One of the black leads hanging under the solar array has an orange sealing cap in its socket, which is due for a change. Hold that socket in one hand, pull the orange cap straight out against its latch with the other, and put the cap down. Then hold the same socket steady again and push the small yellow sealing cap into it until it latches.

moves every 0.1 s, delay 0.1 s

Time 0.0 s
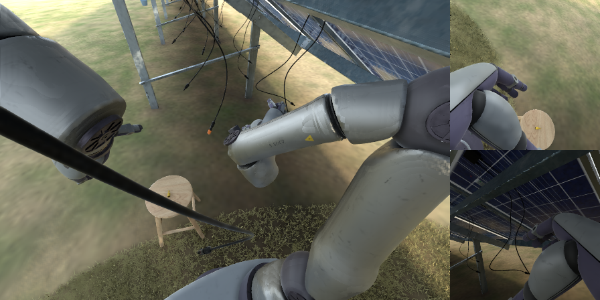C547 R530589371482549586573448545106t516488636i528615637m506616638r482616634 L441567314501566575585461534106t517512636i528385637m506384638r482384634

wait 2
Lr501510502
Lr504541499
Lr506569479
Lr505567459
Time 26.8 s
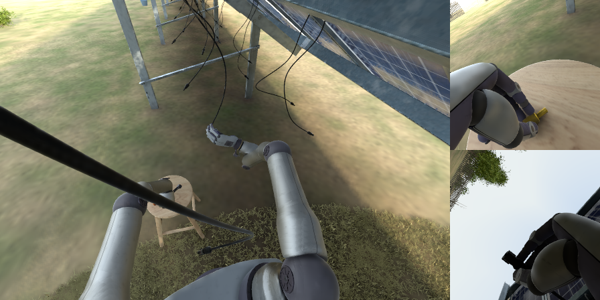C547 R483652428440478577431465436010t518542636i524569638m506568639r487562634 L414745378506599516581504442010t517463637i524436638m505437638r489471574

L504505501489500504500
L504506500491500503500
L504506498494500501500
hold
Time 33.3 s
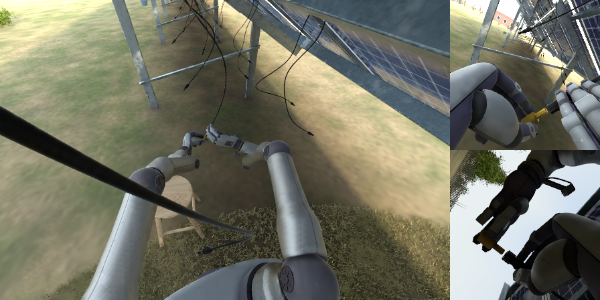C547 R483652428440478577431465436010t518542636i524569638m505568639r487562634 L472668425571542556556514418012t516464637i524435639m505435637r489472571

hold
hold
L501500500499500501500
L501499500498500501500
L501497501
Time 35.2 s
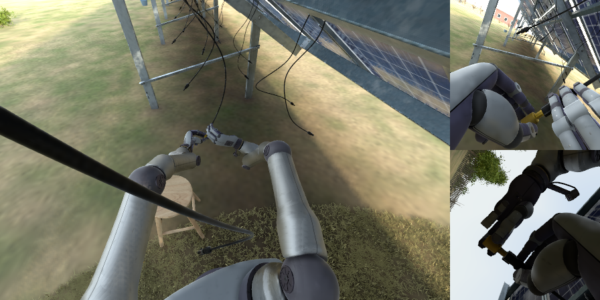C547 R483652429440478577431465436010t517542636i524568638m505568639r487562634 L474665425571544555556513418012t516464637i524435639m506435637r489472571

Rt506541477i498472488m500484492 L502495500
hold
hold
L501497501
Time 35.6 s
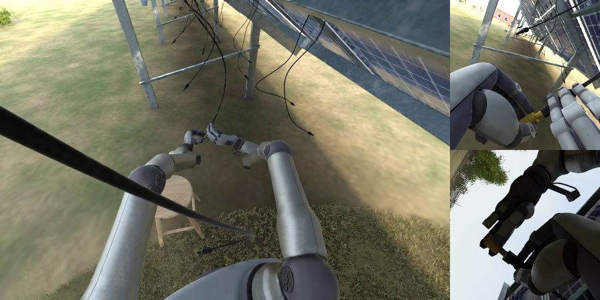C547 R483652429440478577431465436010t517542636i524568638m505568639r487563635 L474665425571544555556513418012t516464637i524435639m506435637r489472571

Li499512496m500506498
Lt504479493i499514495m500508497
Lt506466485i498521491m500515493r500500501
L502497501t507457478i498526488m500520489
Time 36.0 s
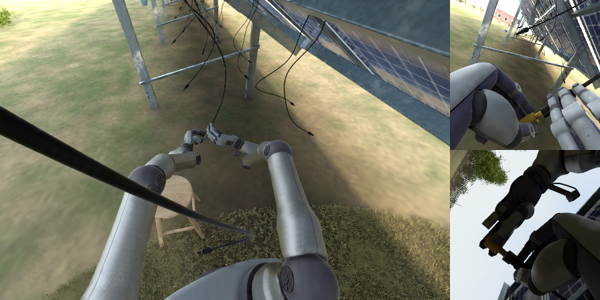C547 R483652429440478577431465436010t517542636i524568639m506568639r487563635 L474665425571544555556513418012t516463637i524436639m506435638r489472571

L502496501
L502495501t507457478i498527488m500520489r500500499
L502493502i498527487
L503493502t508458478
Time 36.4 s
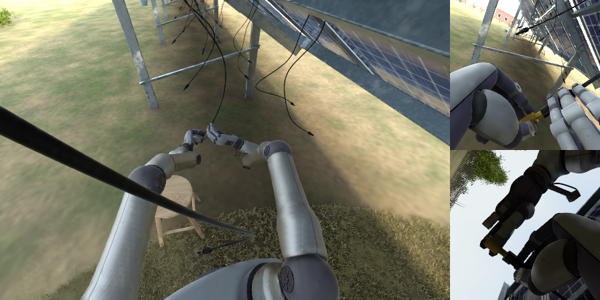C547 R483652429440478577431465436010t517542636i524568639m506568639r487563635 L474664425571544555556513418010t515462637i524436639m505435638r489472571

L503493502
L502494501
L502494501
hold
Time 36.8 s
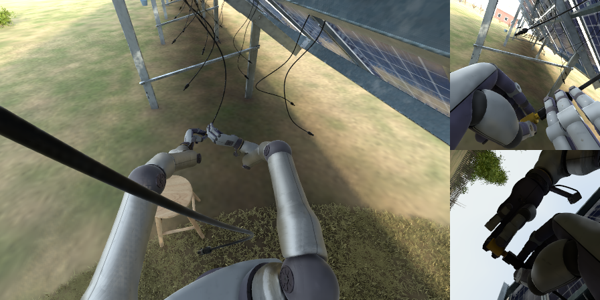C547 R483652429440477577431465436010t517542636i524568639m505568639r487563635 L474663426571544555556513418010t515462637i524436638m505435638r489472571

hold
L503493502
L504490503
L505488503
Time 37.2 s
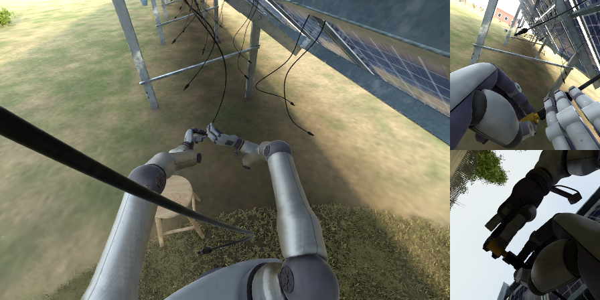C547 R483651429440477577431465436010t517542636i524568639m506568639r487563635 L475663426571545555556512418010t515462637i524436638m506435638r489472571

L505487503
L505487503
L505486503t508457477i498525488m500521488
hold
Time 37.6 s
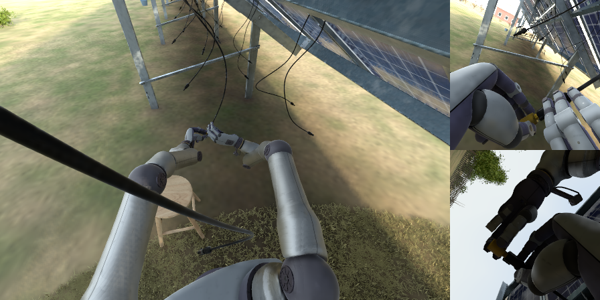C547 R484650429441477577431465436010t516542636i524568639m506568639r487563635 L476661426571545555556512418010t514462636i524436638m505435638r489472571

hold
hold
L504487504
L504486504
L504485504
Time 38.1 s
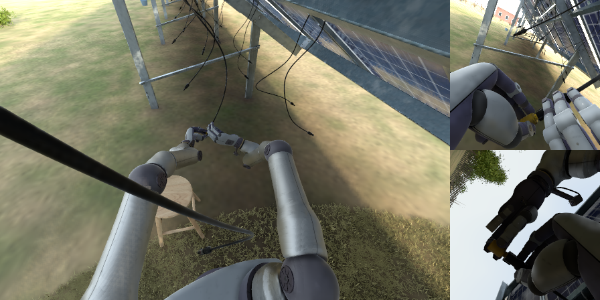C547 R484650429441477577432465436010t516542636i524568639m506568639r487563635 L476661426571545554556512418010t514462636i524436638m506435638r489472571

L505484504
hold
hold
hold
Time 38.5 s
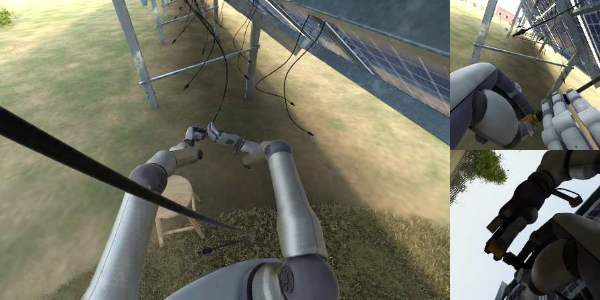C547 R484650429441476577431465436010t516542636i524568638m506568639r487563635 L476660427571545554556511418010t512462636i523437638m505435638r489472571

L502490502
L501494501
L500497500
L500499499502500500500
L500501498
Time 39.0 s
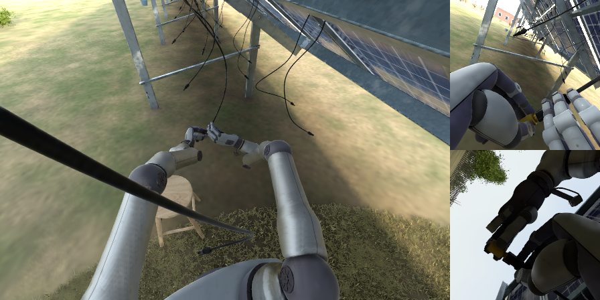C547 R484651429441477577432464436010t516542636i524568639m505568639r487563635 L475662426571545555556512418010t513462636i523437638m505435638r489472571

L500502498
L500501499
hold
Lt507458477
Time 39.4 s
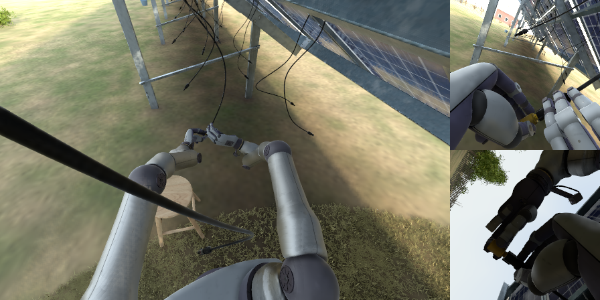C547 R483652429440478577432464436010t517542636i524568639m506568639r487563635 L475663426571544555556513418010t514462636i524436638m505435638r489472571

hold
Lt505467485i498519492m500516491
L500500500t502488497i499507498m500506498
L499502500t500501500i500499500m500499500
Lt500501500i500499500m500499500
Lt500501500i500498500m500498500
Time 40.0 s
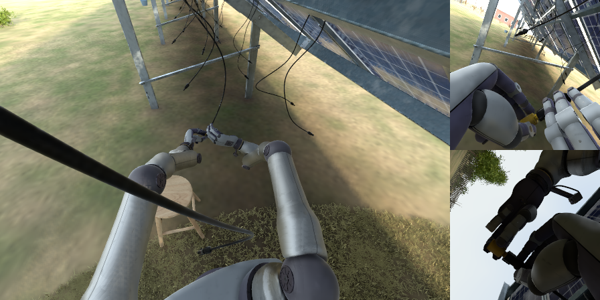C547 R483652429440478577431465436010t517542636i524568639m506568639r487563635 L474663426571544555556513418014t514464637i524435639m506434638r489472571

Rt505536482i498476490m500485493 Lt500501499i500498499m500498499
Rt504530486i498479492m500487494 Lt501505499i501494499m500495499r500500503
Lt502510500i501490500m500490500r500499509
Rr500498499 L500501499t502507500i501492500m500493500r500499512
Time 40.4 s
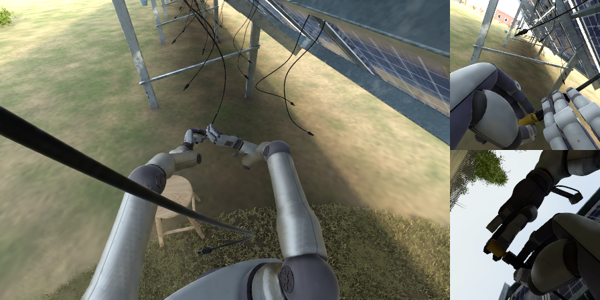C547 R483653428440478577431465436010t517542636i524569639m506568639r487563635 L474663426571544555556513418022t514468636i524430638m505430637r489472572

Lr500498511
L499503500t501500500r500498508
L496509499r500499505
L492515498r500499503
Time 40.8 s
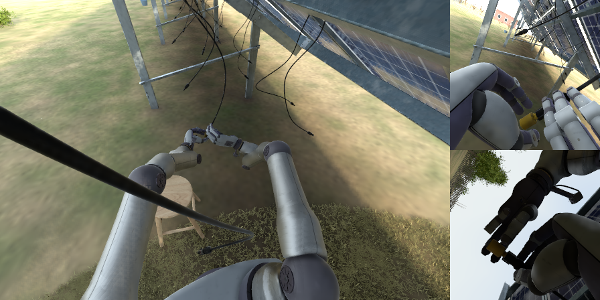C547 R483653428440478577431465436010t517542636i524569639m505568639r487563634 L474664425571544555556513418033t516473636i525424638m506424637r489470586

L490519497
L491518497
L495511498
hold
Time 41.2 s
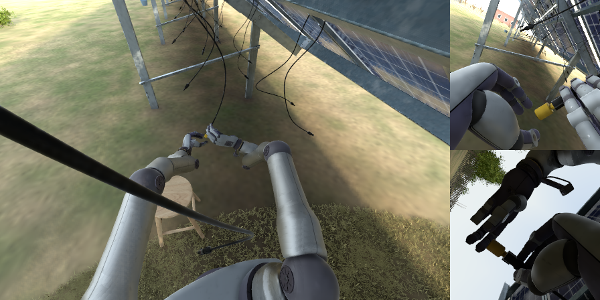C547 R483652429440478577431465436010t517542636i524569639m505568639r487563634 L471672424571544555556513418033t516473636i525424638m505424637r489469588

hold
L504502498i500501500
L508503496t501496501i499505500m500504501
L506503497
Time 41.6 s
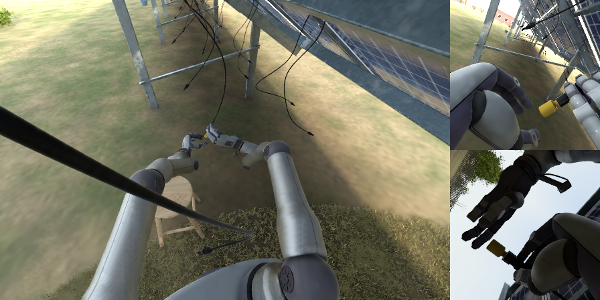C547 R483652429440478577431465436010t517542636i524569639m505568639r487563634 L472672423571544555556513418032t516473636i525424638m506424637r489469588

L502501499t500496500i499505500m500505500
Lt500494500i499506500m500506500
Lt500494500m500506500
Lt500495500i499506500m500505500
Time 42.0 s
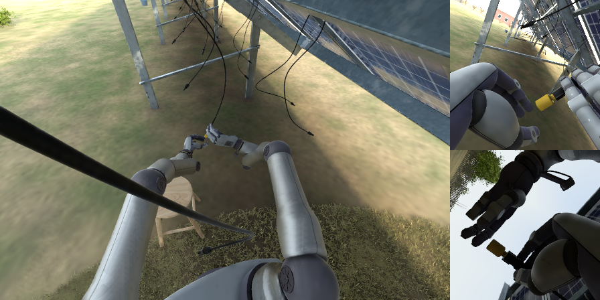C547 R483652429440478577431465436010t517542636i524569639m505568639r487563634 L473673423571544555556513418018t517467637i524432638m506432638r489469588

Lt500495500i499506500m500506500
Lt500495500i499506500m500506500
Lt500495500i499506500m500506500
Lt500494500i499506500m500506500
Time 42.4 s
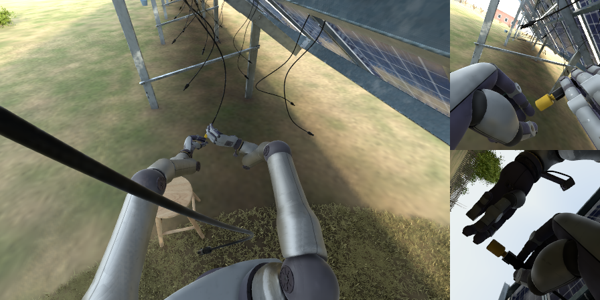C547 R483652429440478577431465436010t517542636i524569639m506568639r487563634 L473673423571544555556513418005t517460637i523439638m505439638r489469588

Lt500494500
L500499501t500498499i500502499m500501499
L501497501t501488496i499506497m500506497r500501498
L502495502t503475489i499513494m500512493r500501495
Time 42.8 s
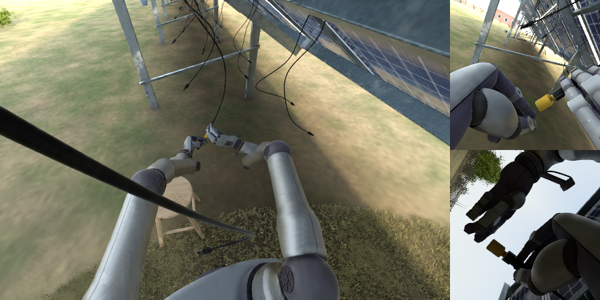C547 R483652429440478577431465436010t517542636i524569639m505568639r487563634 L473672423571544555556513418000t517456637i523443638m505444637r489469588

L502494502t504468485i499517493m500515492r500501495
L502493502t503477490i499513495m500509495r500501495
L503493502t501487495i499509497m500504498r500501495
L503492503t500496498i500504498m500499500r500501495
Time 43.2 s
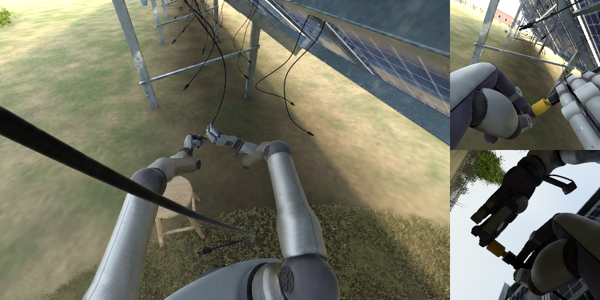C547 R483652429440478577431465436010t517542636i524568639m506568639r487563634 L473670424571544555556513418000t517452636i523443638m505448636r489471581

Rt504534484i498477491m500486494 L503490504t500500499i500501499m500498501r500501495
Rt505538480i498474489m500485493 L503489504r500501495
Rt506542477i498472488m500484492 L504487504t500499499r500500497
L504486505r500499500
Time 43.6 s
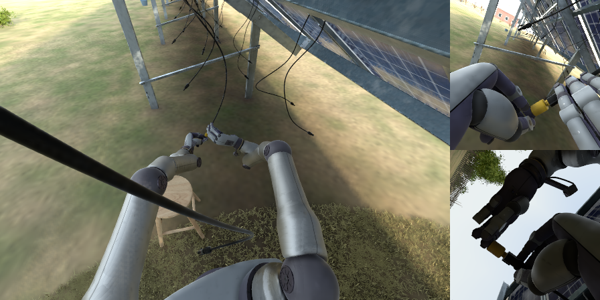C547 R483651429440477577431465436010t516542636i524568639m505568639r487563634 L474669425571545555556512418000t517454636i523443638m505446637r489472576

L503487504r500500502
L503488503r500500503
L503489503
hold
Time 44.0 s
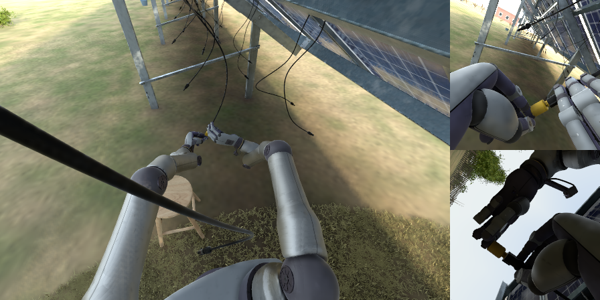C547 R484650429441476577431465436010t516542636i524568639m506568639r487563634 L474668425571545555556511418000t516455636i523443638m505446637r489472577

Lr500500501
L503488504
L504486504
L504484505t500497499m500501500
L505483505
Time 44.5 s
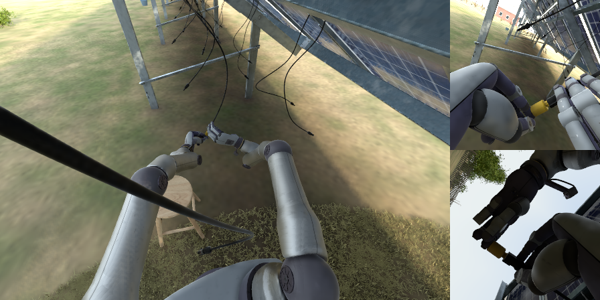C547 R484650429441476577431465436010t515542636i524568639m506568639r487563634 L475667425571545555556511418000t516455636i523443638m505446637r489472578

L505482505
L505481505
Li500502500
hold
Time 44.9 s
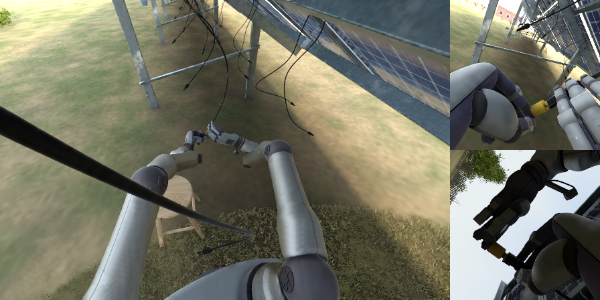C547 R484649430441476577431465436010t515542636i524568639m506568639r487563634 L475666426571545554556511418000t516455636i523443638m505446637r489472578

L504483505
hold
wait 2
L505481505
L506479505
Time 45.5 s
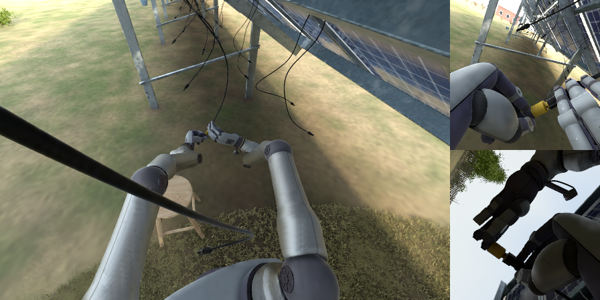C547 R484649430441476577431465436010t515542636i524568639m506568639r487563634 L475666426571545554556510418000t516455636i523443638m506446637r489472578

L507477505
L507476506
hold
hold
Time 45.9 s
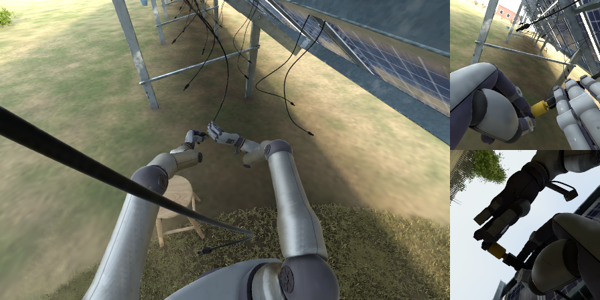C547 R485648430441475577432464436010t515542636i524568639m506568639r487564634 L475665426571546554556510418000t516455636i523443638m506446637r489472578

L506478505
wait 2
L507476506i500502499
L507474506
L508471507
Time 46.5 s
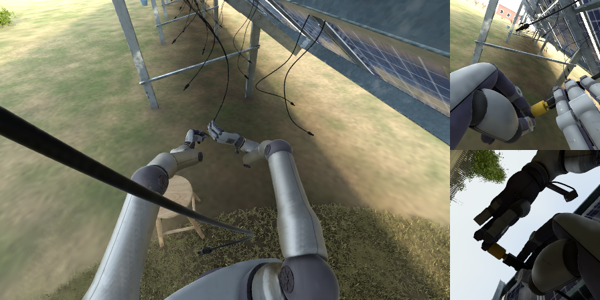C547 R485648430442475577432464436010t514542636i524568639m505568639r487564634 L476664426571546554556510418000t516455636i523442638m505446637r489472578

L508471507
L508471507
Li500504499
hold
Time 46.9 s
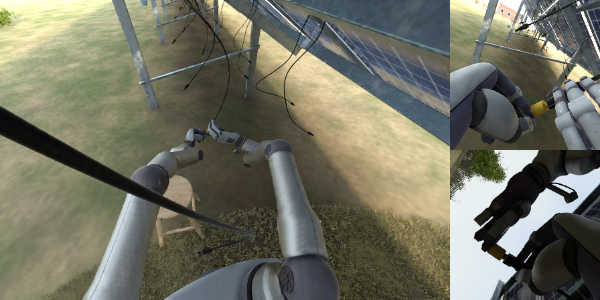C547 R485647430442474577432464436010t514542636i524568639m506569639r487564634 L476664427571546554557509418000t517455636i523442639m506446637r489472578

Lt500497500
L506474506506501500500
L505476506507501498500
L505478505509501496500
L504480504510501494500
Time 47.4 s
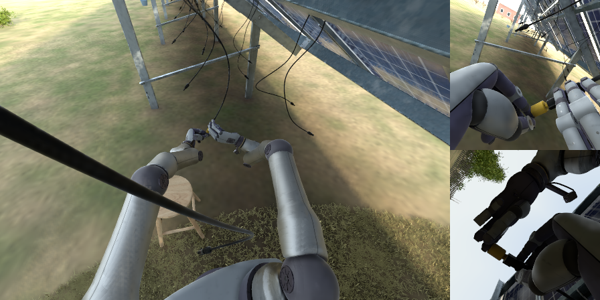C547 R485647430442474577432464436010t514542636i524568639m506569639r487564634 L476664427572544554557509418000t517454636i523442639m506446637r489472578

L503481504511502492500t499497499
L502484503511502491500
L502484503511502491500
L502482504511502492500
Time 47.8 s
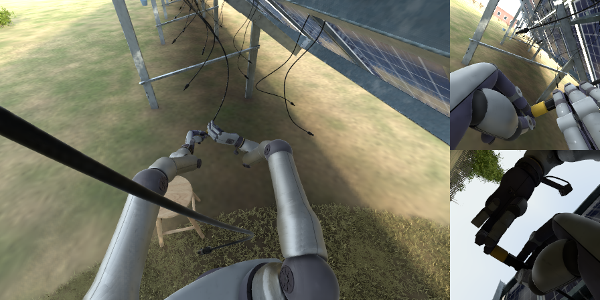C547 R484648429441475577432464436010t514542636i524568639m506569639r487564634 L476664426576532556556510418000t516454636i523443638m505446637r489472578

Rm500482492r501492497 L502481504510502492500
L502480504508501494500
hold
hold
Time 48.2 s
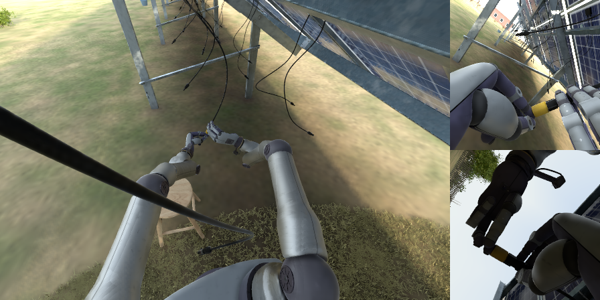C547 R484648429441475577432465436010t514543636i524568639m506569639r487564634 L476665426580521557556510418000t516454636i523443638m506446637r489472578

L503479503
L502482502
L500489501
L497496499
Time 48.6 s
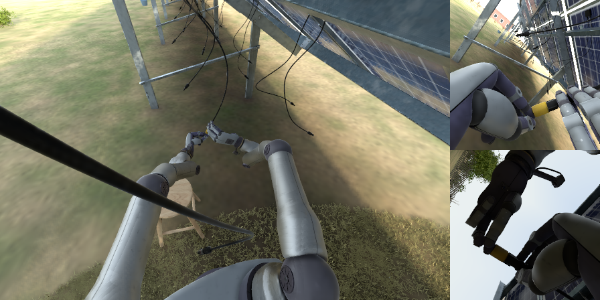C547 R484649429441475577432464436010t514543636i524568639m505569639r487564634 L475666426580520557556510418000t516454636i523443638m505446637r489472578

L496502497
L495506496
L494511496
L491513494
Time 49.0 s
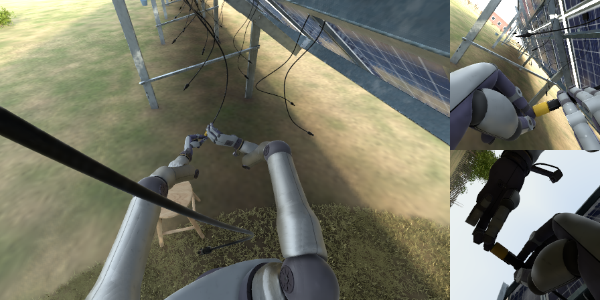C547 R483652428440478577432464436010t517542636i524568639m505568639r487561634 L473669425580518558556513418000t516454637i523443638m506446637r489472578

Rt506541478r500494498 L485512490
R500502503498500500500t505535483i498476490m500486494r500495498 L479507486
R501505509494500500500t504531486i498479492m500487495r500496498 L473503481
R502509515491500500500 L471501476
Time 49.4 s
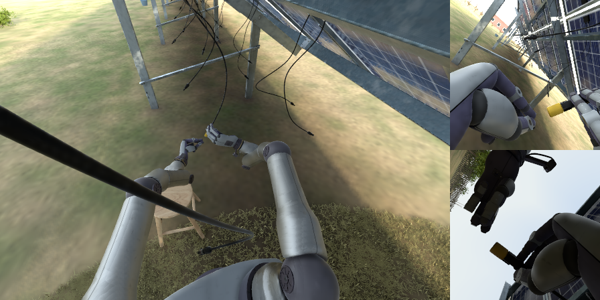C547 R483654430440481578432462438010t517542637i524568639m506568639r487561634 L465672419580517558556513418000t516454637i523443638m506446637r489472578

R502510517490500501500 L470500473
R502509514491500501500 L471499472
R501505507t504536482i498476490m500486493r500496498 L473498474
Rt504532485i498478491m500487494 L477498478
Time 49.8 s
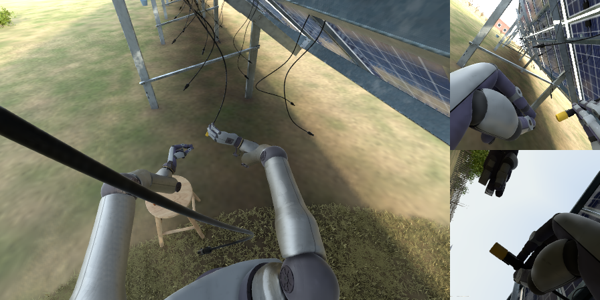C547 R484657436440490579432454442010t517541637i524568639m506568639r487561633 L453671407580517558556513418000t516454637i523443638m506446637r489472578

R500500500500500500500 L481499482
Ri498479492r500497499 L486499486
hold
L498500498
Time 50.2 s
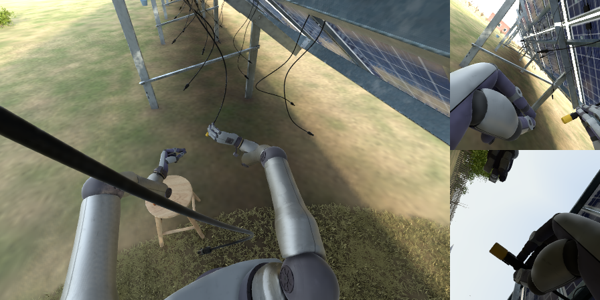C547 R484658436440490579432454442010t517541637i524568639m506567639r487561633 L446671401580517558556513418000t516454637i523443638m505446637r489472578

L500501500500500501500
hold
hold
R501496501t503529487i498481493m500490495r500498499 Lt499500499i500500499m500498500r500500501
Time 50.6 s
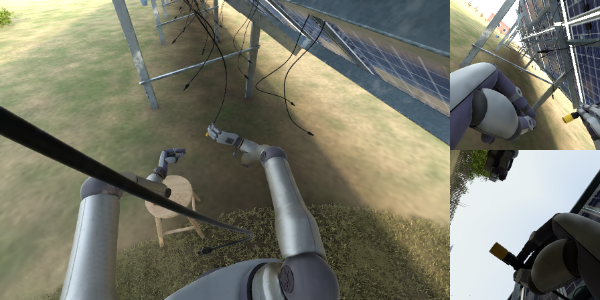C547 R484657436440490579432454442010t517541637i524568639m505567639r487561634 L446671401580518558556513418000t516454637i523443638m505446637r489472578

R502493502t501507497i500498499m500505499r499507501 Lt499515502i501485502m500482503r500499504
R502491502t500475502i502522501m500519500r497530502 Lt499536502i503470502m500466503r500498508
R501492501t500459500i503533499m500531499r497535501 Lt500542500i504461500m500458500r500498509
R501495501t500460500i503530499r498527499 Li503474498
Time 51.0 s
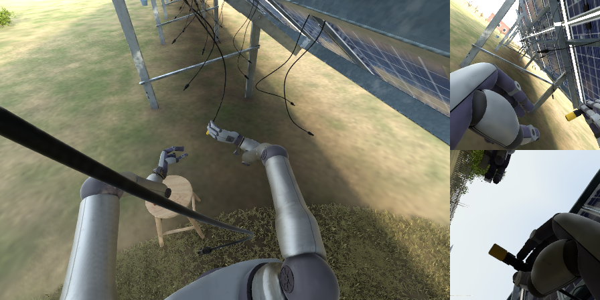C547 R484654437440490579432454442050t517521638i526588640m506587639r485587636 L446671401580518558556513418056t515485639i526414640m505413640r489470586

Rt500479498i501515498m500516499r499515498 Lt501514498i502484497m500484497
Rr499507499 Li501493499m500495499
Rt500499500
hold
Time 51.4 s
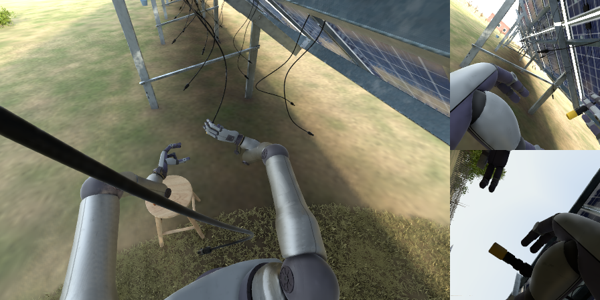C547 R484654437440490579432454442086t516500637i527603638m505602638r484602634 L446671401580518558556513418085t516499637i527398638m505398638r489469588

R501500498
R507501491
R514502483
R520503474
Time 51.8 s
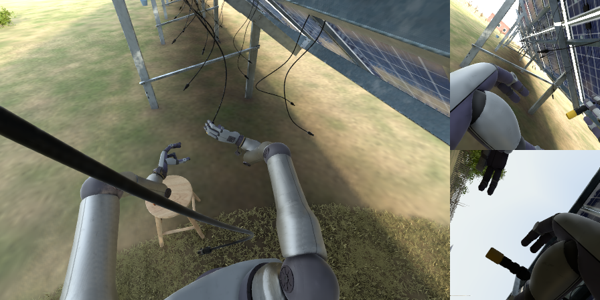C547 R488654433440490579432454443086t516500637i527603638m506602638r484602634 L447671401580518558556513418086t516500637i527397638m505398638r489469588

R524504468
R526504466
R526504466
R525504467
